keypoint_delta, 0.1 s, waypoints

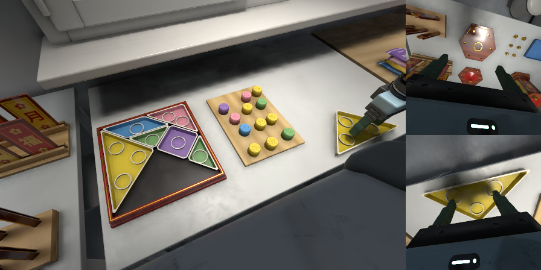R 468 412 322, 1 100 -1, -92 0 -39, 84. L -618 148 -51, 0 100 0, -92 0 -39, 110. Base. Head -23 55. Camera 455, 0 82 57, 100 0 0

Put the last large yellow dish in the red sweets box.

R501510500502500502494500498 L501501500 B500501500 E505500
